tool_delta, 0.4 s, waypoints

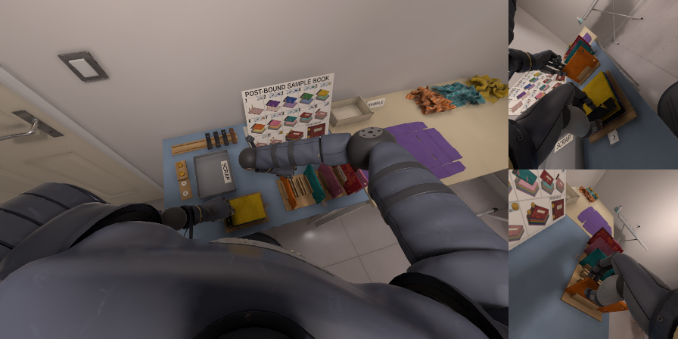R 122 630 304, 20 98 -4, 95 -19 26, 17, tips 15 31 124, 23 62 125, 6 63 125, -9 40 66, -21 39 59. L -107 683 151, 14 97 22, -95 20 -26, 10, tips 15 -29 124, 16 -65 125, 7 -43 68, -10 -41 61, -21 -40 55. Base. Head 13 63. Camera 735, 0 89 45, 100 0 0

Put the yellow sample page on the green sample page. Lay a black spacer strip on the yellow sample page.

R500500500500500500499t500500500i500501500m501500500r500500500l500500500 L501502509502500500490t500496499i500504499m500500500r500500500l500500500 B500500500
